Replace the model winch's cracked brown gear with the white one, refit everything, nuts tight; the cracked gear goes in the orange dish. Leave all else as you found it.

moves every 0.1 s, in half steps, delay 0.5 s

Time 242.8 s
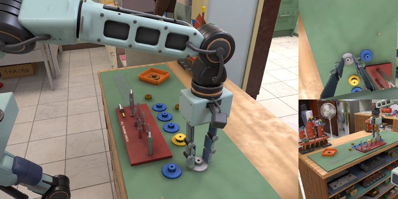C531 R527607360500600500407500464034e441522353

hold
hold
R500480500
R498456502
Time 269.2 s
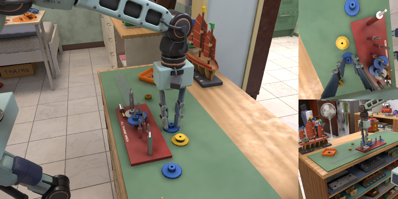C531 R513607398500600500404500473017e437508365

R500484500
R500464500
R500438500e486484499
R496420499
R483412495
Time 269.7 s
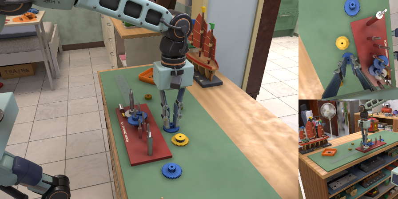C531 R513607398500600500404500473016e437508365

R466418492
R443442486
R425472479
R425500479
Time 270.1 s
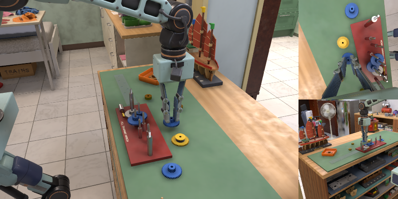C531 R513597398500600500404500473016e433504366

R436516485
R462522491
R485520497
R498514498
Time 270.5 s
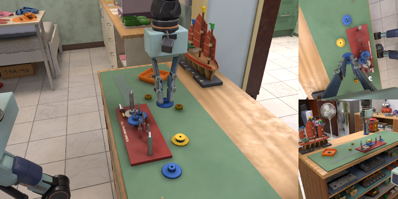C531 R504582396501600500404501473016e420493365

hold
R500500500
hold
hold
